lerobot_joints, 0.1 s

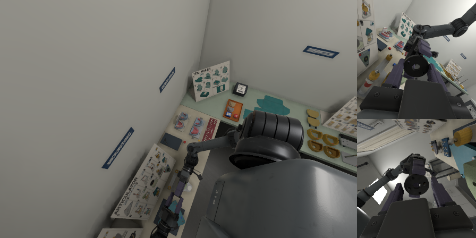R joints -12 25 -32 76 -64 32 74, 167 -13 201, 0 100 0, -17 0 -98, 67. L joints 8 40 -81 84 -10 46 37, 167 8 202, 0 -100 0, -87 0 50, 56. Torso joints 744. Base. Camera 188 -58 1019, 21 -43 -88, -90 -43 0
{"right_j1.pos": -12.5, "right_j2.pos": 25.2, "right_j3.pos": -32.4, "right_j4.pos": 76.2, "right_j5.pos": -64.3, "right_j6.pos": 31.7, "right_j7.pos": 73.7, "right_grip.pos": 72, "left_j1.pos": 8.4, "left_j2.pos": 40.3, "left_j3.pos": -81.1, "left_j4.pos": 84.2, "left_j5.pos": -9.9, "left_j6.pos": 46.2, "left_j7.pos": 36.9, "left_grip.pos": 60, "t1.pos": 743.9, "forward.pos": 0.0, "left.pos": 0.0, "turn_left.pos": 0.0}

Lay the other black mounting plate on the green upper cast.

{"right_j1.pos": -12.6, "right_j2.pos": 26.2, "right_j3.pos": -32.1, "right_j4.pos": 76.2, "right_j5.pos": -64.9, "right_j6.pos": 32.7, "right_j7.pos": 73.4, "right_grip.pos": 72, "left_j1.pos": 8.5, "left_j2.pos": 40.3, "left_j3.pos": -81.1, "left_j4.pos": 84.5, "left_j5.pos": -9.9, "left_j6.pos": 45.3, "left_j7.pos": 36.8, "left_grip.pos": 49, "t1.pos": 743.9, "forward.pos": -0.2, "left.pos": -0.2, "turn_left.pos": 0.0}
